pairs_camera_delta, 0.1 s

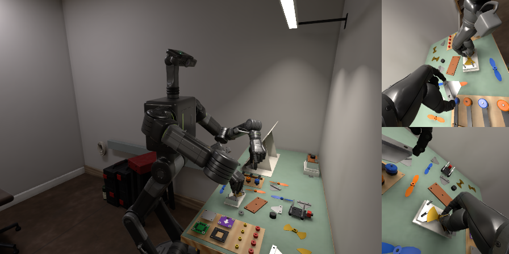R 221 316 1009, 0 97 25, 82 14 -55, 0, tips 15 38 124, 16 55 126, 6 45 63, -10 43 56, -22 42 51. L 340 205 1112, -1 97 25, 0 -25 97, 38, tips 16 -11 124, 15 -82 126, 6 -45 66, -10 -41 59, -22 -41 54. Base. Camera 1463, 0 -97 -25

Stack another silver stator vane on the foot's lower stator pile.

R: position x=+0 y=+1 z=+0 rotation rx=+0.0 ry=+0.0 rz=+0.1 grip=+1 thumb thumb_x=+0 thumb_y=-2 thumb_z=+0 index index_x=+0 index_y=+2 index_z=+0 middle middle_x=+0 middle_y=+0 middle_z=+0 ring ring_x=+0 ring_y=+0 ring_z=+0 little little_x=+0 little_y=+0 little_z=+0 | L: position x=+0 y=+0 z=+0 rotation rx=+0.1 ry=+0.0 rz=+0.0 grip=-15 thumb thumb_x=+0 thumb_y=-5 thumb_z=+0 index index_x=+0 index_y=+5 index_z=+0 middle middle_x=+0 middle_y=+0 middle_z=+0 ring ring_x=+0 ring_y=+0 ring_z=+0 little little_x=+0 little_y=+0 little_z=+0 | base forward=+0 left=+0 turn_left=+0.0
